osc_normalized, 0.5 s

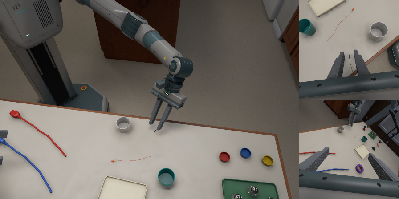R 591 -410 212, 49 73 -48, 86 -33 38, 128. L 823 41 50, 2 -52 -86, -100 -4 1, 30. Camera 1122 -336 812, -41 47 -78, 75 67 0

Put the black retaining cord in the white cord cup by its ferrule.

[0.000, -0.001, 0.000, 0.000, 0.000, 0.000, -1.00, 0.006, -0.011, -0.030, 0.010, -0.006, -0.006, 0.53]
